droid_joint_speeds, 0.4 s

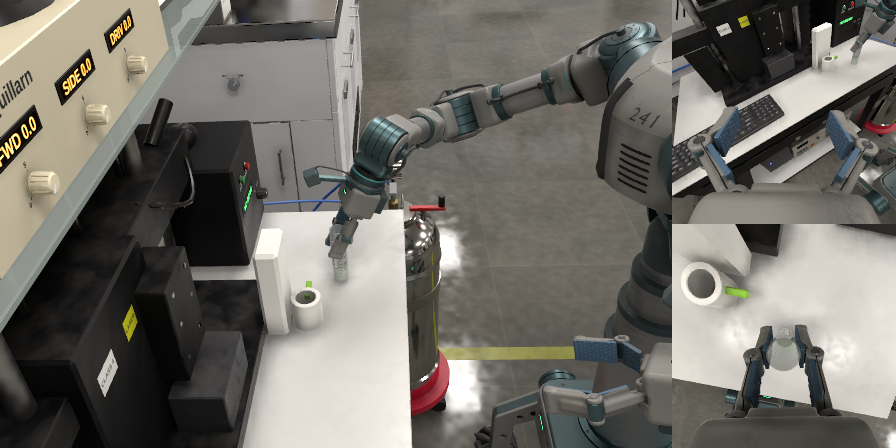R joints 67 23 -61 102 -136 93 49, 572 -49 79, 42 10 -90, 24 -97 0, 26. L joints -37 32 81 141 112 -64 138, 290 423 267, 87 -40 -29, -47 -85 -23, 96. Torso joints 256. Base. Camera 449 912 805, 10 -81 -57, -99 -7 -7

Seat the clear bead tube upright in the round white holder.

[0.01, 0.00, 0.00, 0.01, 0.01, 0.01, 0.00, 0.82, 0.00, 0.00, 0.00, 0.00, 0.00, 0.00, 0.00, 0.00, 0.000, 0.000, 0.000, 0.000]
